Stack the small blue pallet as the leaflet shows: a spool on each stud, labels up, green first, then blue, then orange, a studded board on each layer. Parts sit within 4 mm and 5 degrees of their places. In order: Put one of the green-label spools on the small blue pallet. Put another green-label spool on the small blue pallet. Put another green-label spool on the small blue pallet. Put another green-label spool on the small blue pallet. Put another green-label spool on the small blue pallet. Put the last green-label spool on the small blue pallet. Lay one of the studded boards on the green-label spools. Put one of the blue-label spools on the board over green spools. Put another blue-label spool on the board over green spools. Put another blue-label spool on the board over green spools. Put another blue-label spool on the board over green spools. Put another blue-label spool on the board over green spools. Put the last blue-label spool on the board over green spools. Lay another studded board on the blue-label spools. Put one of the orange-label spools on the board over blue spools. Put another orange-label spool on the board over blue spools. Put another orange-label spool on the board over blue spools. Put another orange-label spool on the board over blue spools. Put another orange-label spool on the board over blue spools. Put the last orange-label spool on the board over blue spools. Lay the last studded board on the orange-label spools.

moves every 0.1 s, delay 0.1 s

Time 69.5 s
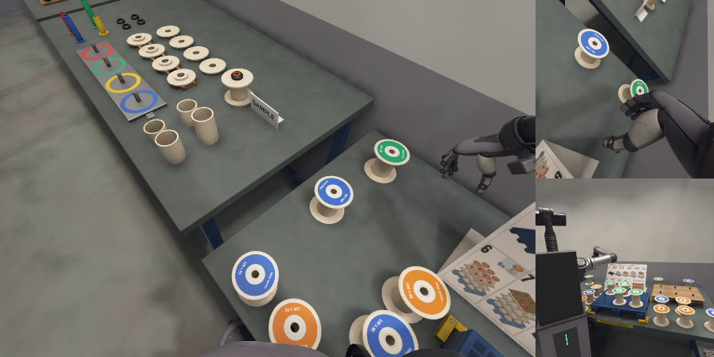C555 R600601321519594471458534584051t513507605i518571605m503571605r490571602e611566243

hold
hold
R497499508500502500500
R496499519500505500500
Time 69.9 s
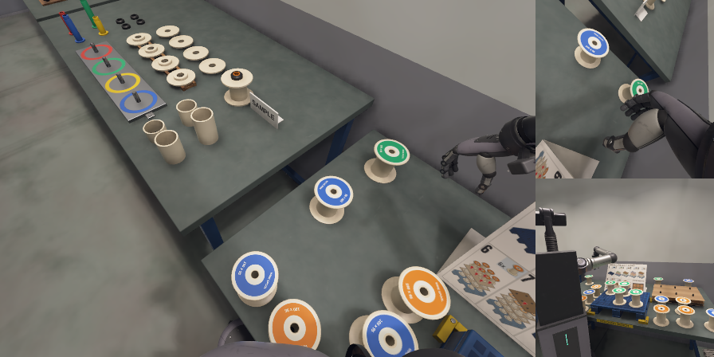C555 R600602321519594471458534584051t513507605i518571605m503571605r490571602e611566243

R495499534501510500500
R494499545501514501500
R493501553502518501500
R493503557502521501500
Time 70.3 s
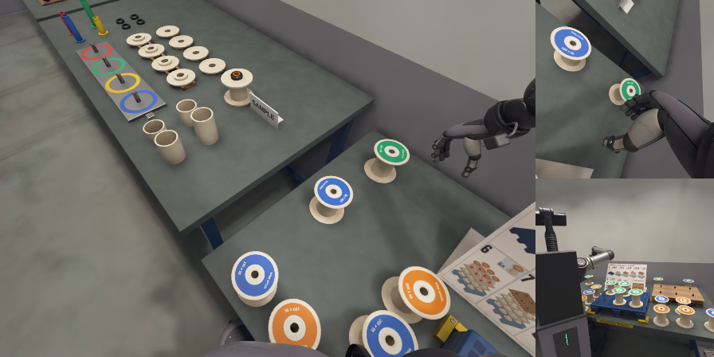C555 R598601333514594469469534589051t513507605i518571605m503571605r490571602e609560251

R493505557503522501500
R493508555503523501500
R494512553503523500500e472500546
R494516551503523500500
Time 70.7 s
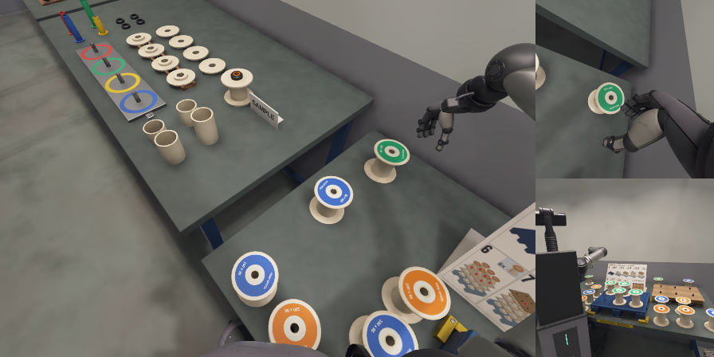C555 R596604353504595469494532595051t513507605i518571605m503571605r490571602e600554268

R495524550503523500500
R495532546503523500500
R497538536503520500500
R498540524503516499500
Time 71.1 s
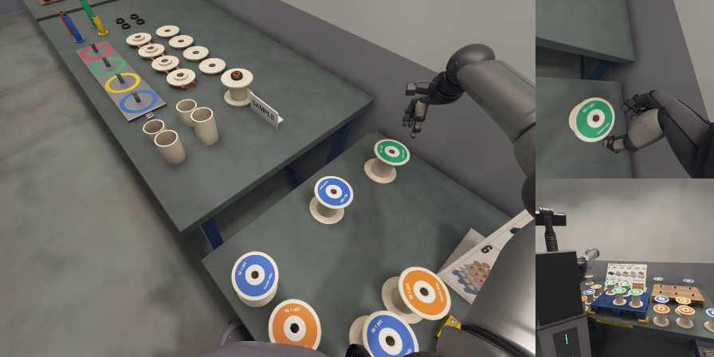C555 R594613370495596471521529593051t513507605i518571605m503571605r490571602e588557285

R499534513
R499525505
R500513501501501500500
hold
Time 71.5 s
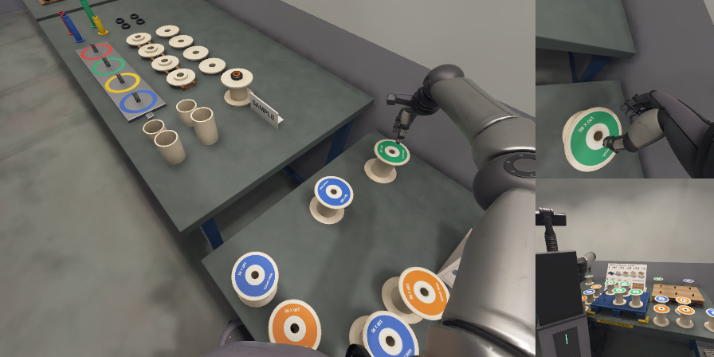C555 R593625375493596473531528591051t513507605i518571605m503571605r490571602e581564292

hold
R499499499
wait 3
R499499498
hold
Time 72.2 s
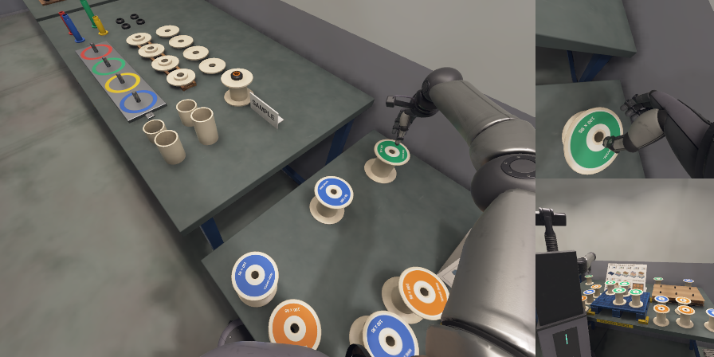C555 R594626376493596474531527591051t513507605i518571605m503571605r490571602e581565292

hold
R499498499
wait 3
R499508500
R499517500500501500500
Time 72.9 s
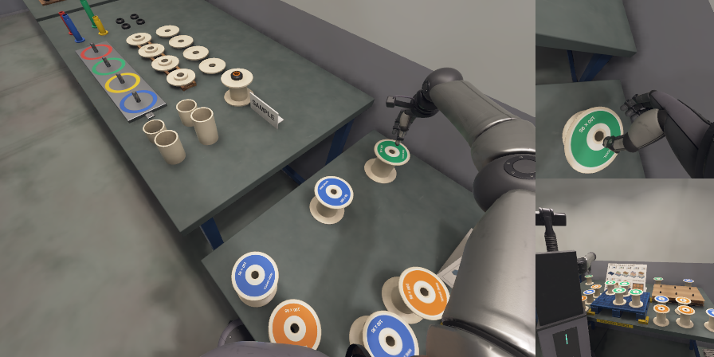C555 R594626375493596474531527591051t513507605i518571605m503571605r490571602e581565292

R499524500
R499524500
R499520499
R499515499
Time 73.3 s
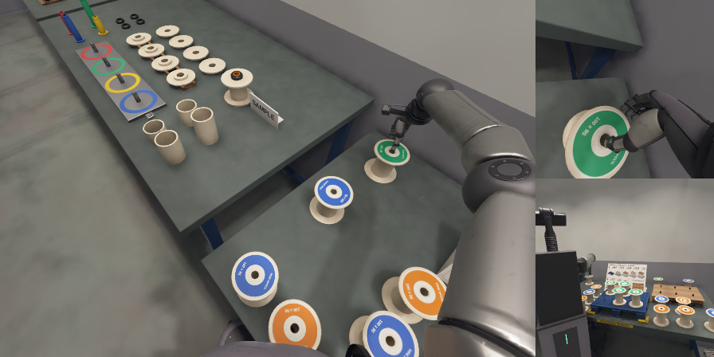C555 R594633376492596473532528591051t513507605i518571605m503571605r490571602e580569293

R499509499
hold
hold
hold
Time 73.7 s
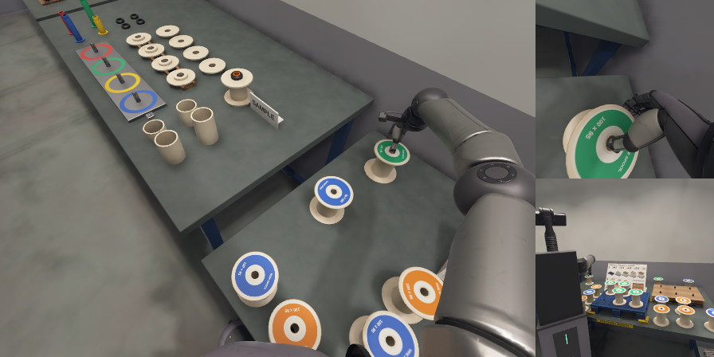C555 R594637376492596474532527591051t513507605i518571605m503571605r490571602e579571294

Rt500503500i500496500m500496500r500496500
Rt500504500i500495500m500495500r500495500
Rm500495500r500495500
Rt500504500i500495500m500495500r500495500
Rt500504500i500495500m500495500r500495500
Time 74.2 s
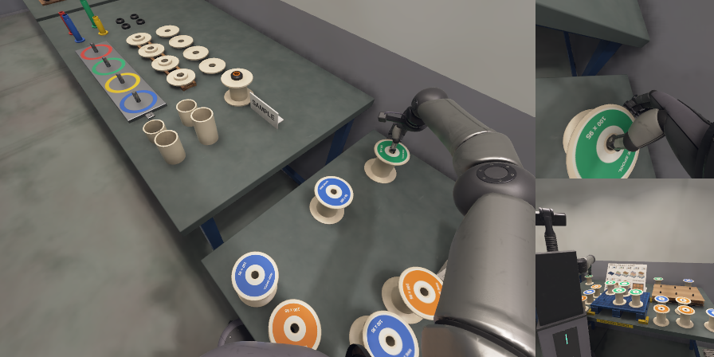C555 R594637376492596474532527591043t513510605i518566605m503566605r490566602e579571294

Rt500504500i500495500m500495500r500495500
Rt500505500i500494500m500495500r500495500
Ri500494500m500495500r500495500
Rt500499500i500494500m500495500r500495500
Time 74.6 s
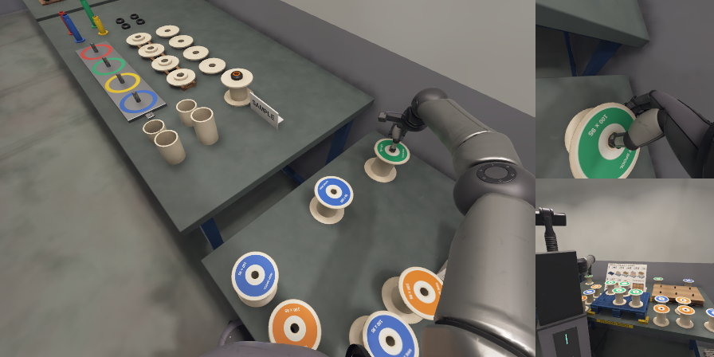C555 R594637376492596474532527591032t513515605i518559606m503559605r490560602e579571294

Rt500498500i500494500m500495500r500495500
Ri500494500m500495500r500495500
Ri500494500m500495500r500495500
Ri500499500m500494500r500495500
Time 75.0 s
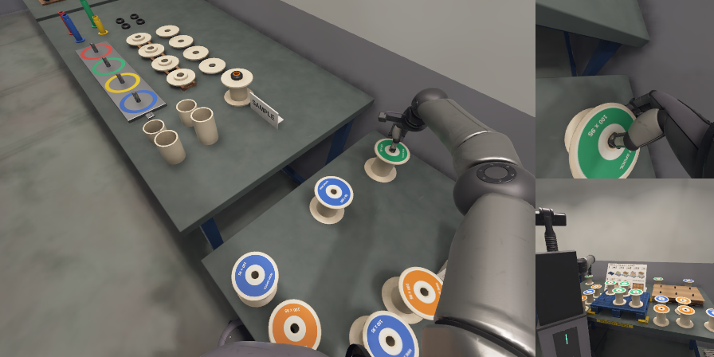C555 R594637376492596474532527591027t513513605i518553606m503553605r490554602e579571294

Rm500494500r500495500
Rm500494500r500495500
Rm500494500r500495500
Rt500505499i500497499m500498499r500494500
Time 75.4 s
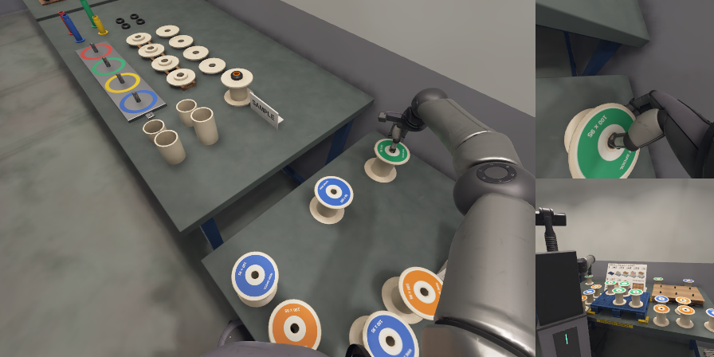C555 R594637376492596474532527591024t513513605i518553606m503546606r490548602e579571294

Rt500510499i499494499
Rt501516498i499492498m501498498
Rt501518497i499491497m501496498r500499500
R499497499i500492497r500498499
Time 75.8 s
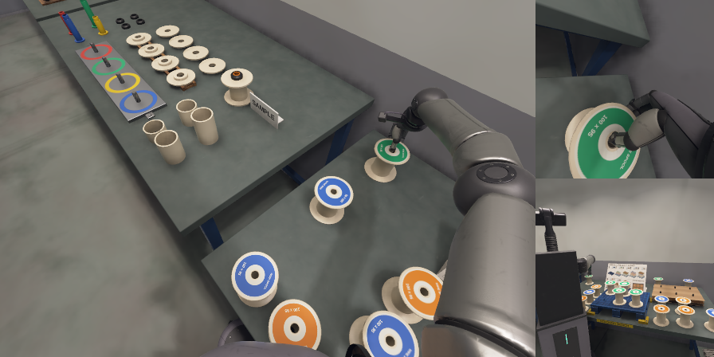C555 R594637376492596474532527591020t513515605i517550605m503546605r490543602e579571294

R499490500t501516497r500497499
R499480499i500495499
R496465498500498500500r500499499e508484494
R492452496499497500500
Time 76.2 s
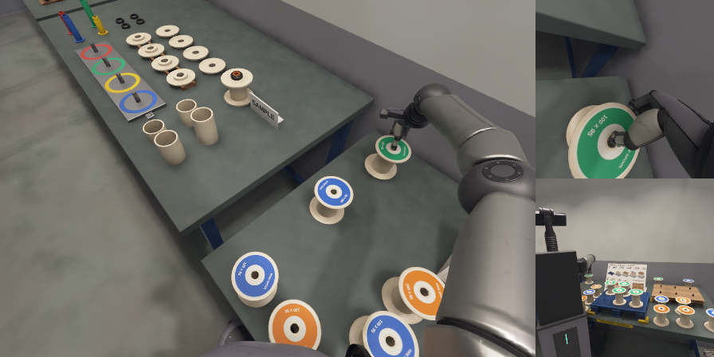C555 R594633375492596474532527591019t513516605i518548605m504546605r489542602e580570293

R484444492499495500500
R474442487499494500500
R464446480499493499500
R457452476499493500500
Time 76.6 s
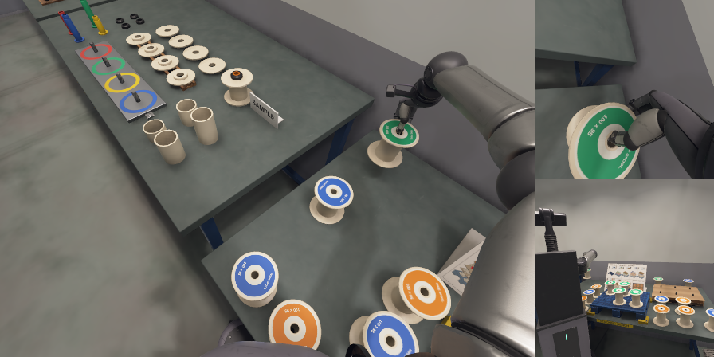C555 R589617373494596472527528592019t513516605i518549605m504546605r489542601e584559289

R452459473499492500500e512474480
R448465471499492500500e509479482
R445471470499492500500e505480485
R443475469498492500500e501482489
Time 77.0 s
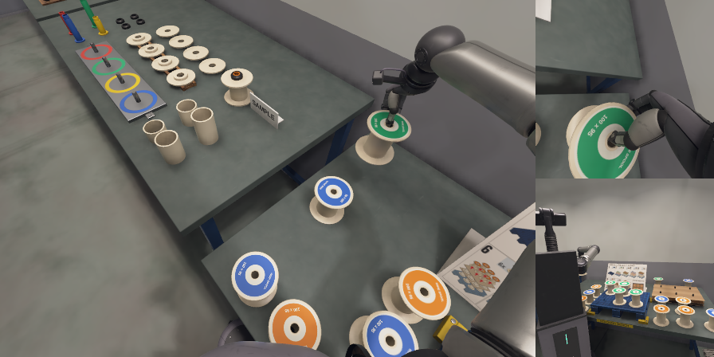C555 R571600363498596472517528594019t513516605i518549605m504546605r489542601e588548282

R442478468498491500500e498483492
R441481468498491500500e496485495
R440484468499491500500
R440487467499491500500
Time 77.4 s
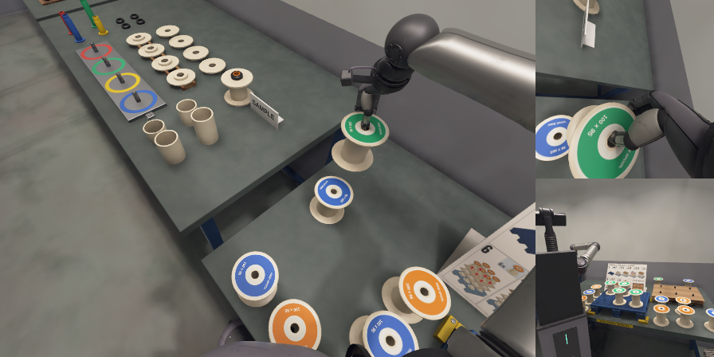C555 R551593352501595470507530595019t513516605i518549605m504546605r489542601e588542278

R440489467499491500500
R440490467498492500500e484486505
R440492467498492500500e481487507
R440493467498492500500e478487508
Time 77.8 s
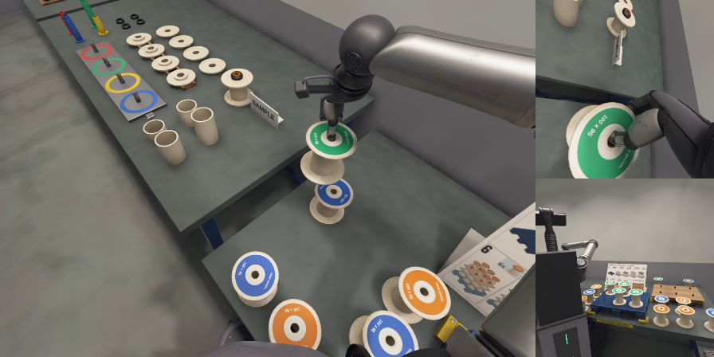C555 R529589340505595469497531595019t513516605i518549605m504546605r489542601e584536278

R440495466499492500500t500516496m500495497e475486509
R440495466499492500500
R441497466499493500500
R442498467499493500500
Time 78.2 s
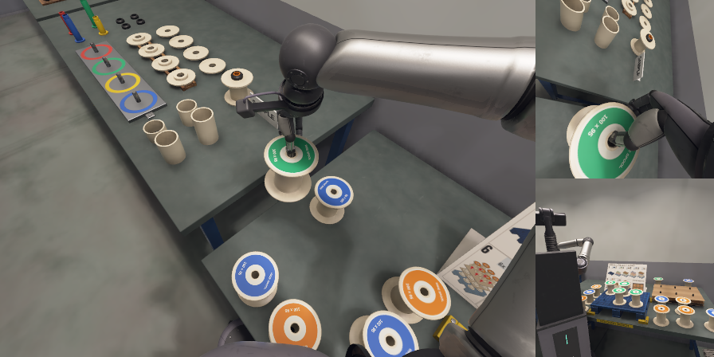C555 R508588328508595469488532594019t513516604i518549605m504546605r489542601e575531281

R446499470499494500500e465489509
R453500473499495500500e468493508
R465501480e475496506
R476500486e482497503
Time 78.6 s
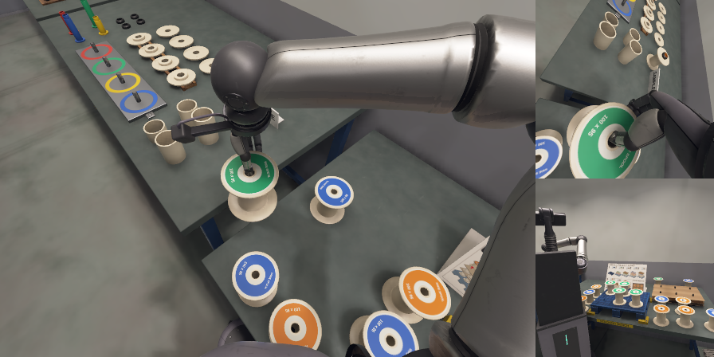C555 R490588317511594469481533593019t513516604i518549605m504546605r489542601e563526284

R487499492e490498502
hold
hold
hold
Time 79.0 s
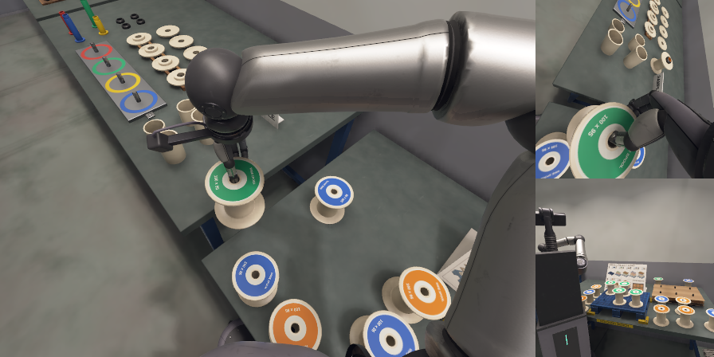C555 R486588315511594469481533592019t513516604i518549605m504546605r489542601e558525285

hold
hold
R500500500
hold
R500500500
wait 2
B499499500
B495495500
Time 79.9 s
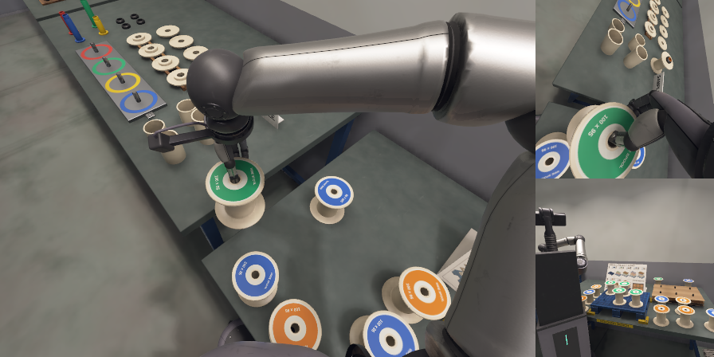C555 R486588315511594468481533592019t513516604i518549605m504547605r489542601e558526285

B489489500
B483483500
B477478499
B472473499
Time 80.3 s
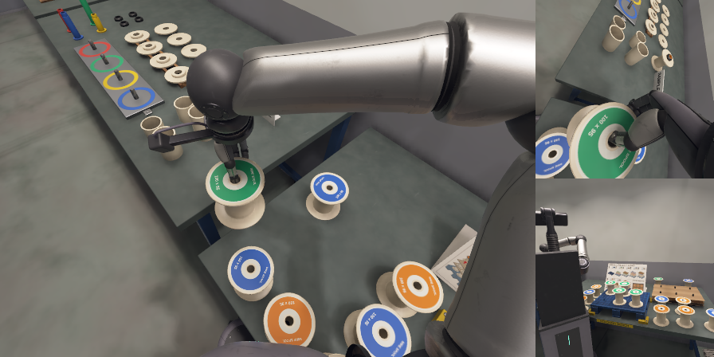C555 R486588314511594468481533592019t513516604i518549605m504547605r489542601e558526284

B468468500
B464463500
B460460499
B456457499
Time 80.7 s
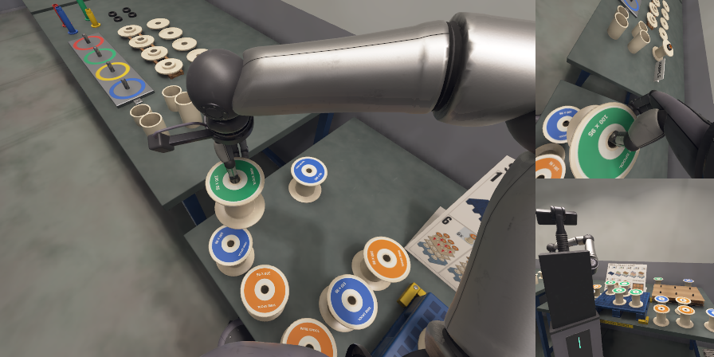C555 R486588315511594468481533592019t513516604i518549605m504547605r489542601e558526285

B454455499
B452453499
B451451499
B450450499
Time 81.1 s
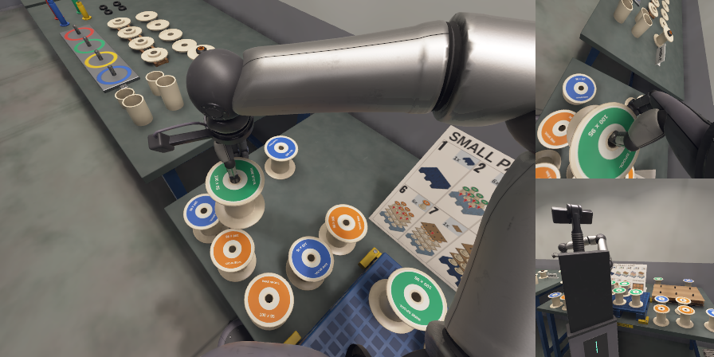C555 R486588315511594468481533592019t513516604i518549605m504547605r489542601e558526285

B450451499
Rt499515497m500495498r500500501 B451452499
B453454499
B456456499
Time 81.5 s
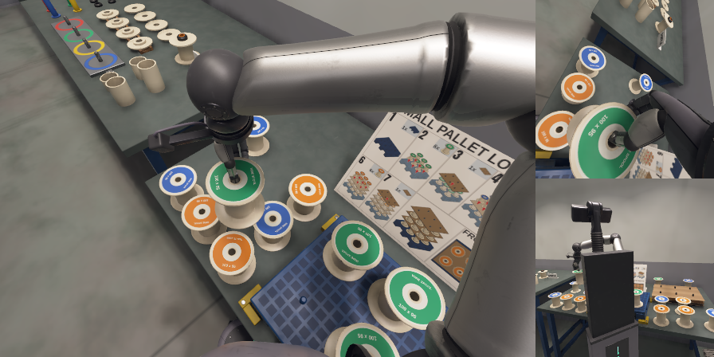C555 R486588315511594469481533592019t513516604i518549605m504547605r489542602e558526285

B458458500
B461461500
B465466499
B470470499
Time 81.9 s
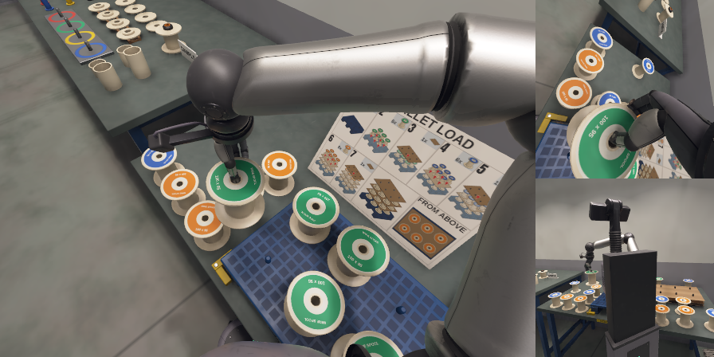C555 R486588315511594469481533592019t512516604i518549605m503547605r489543603e560526283

B475475500
Rt501515497i500496499m500495499r501498499 B480480500
B486486499
B492492500
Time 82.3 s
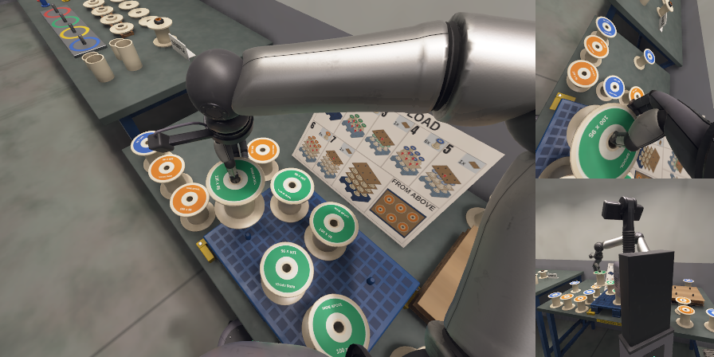C555 R486588315511594469481533592019t512516604i518549605m503547605r489543603e557526286

B497497500
hold
hold
hold
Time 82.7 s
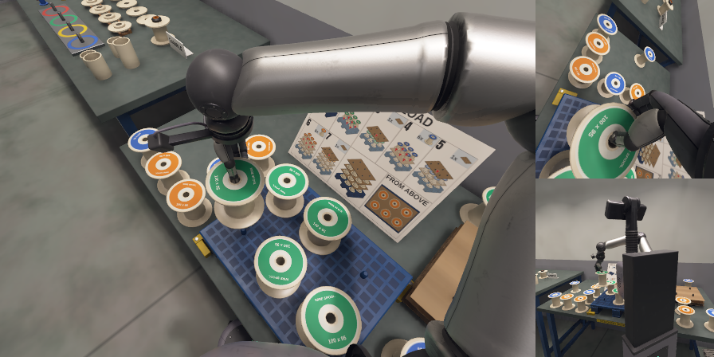C555 R486588315511594469481533592019t512516604i518549605m503547606r490543602e558526286

hold
R499507499
R499516499
R499530498
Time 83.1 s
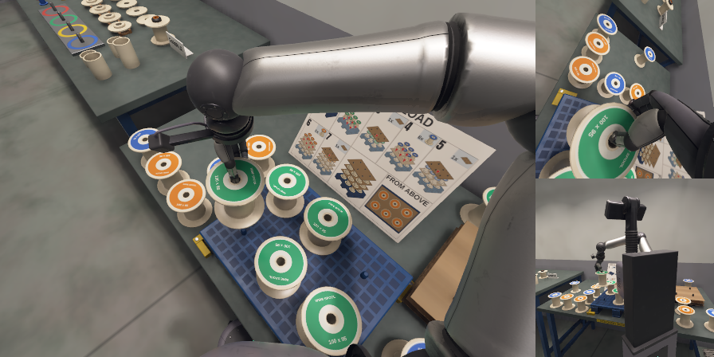C555 R486588315511594469481533592019t512516604i518549605m503547606r490543602e558526285

R499539497e496510510
R499543497e495512512
R499541497e494512511
R499532498501500500500e494510508
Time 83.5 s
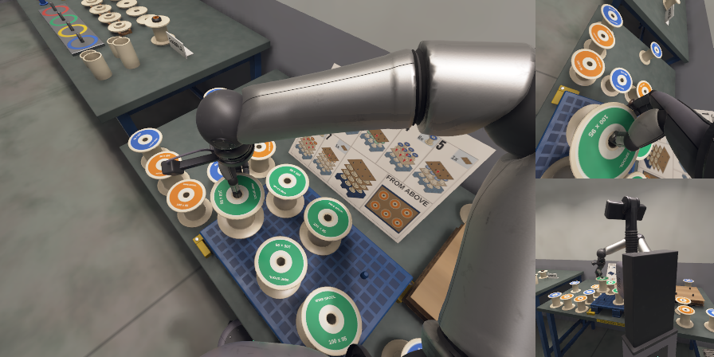C555 R486601314511594468481533592018t512517604i518549605m503547606r490543602e556529289

R499523498
R500512499
hold
hold
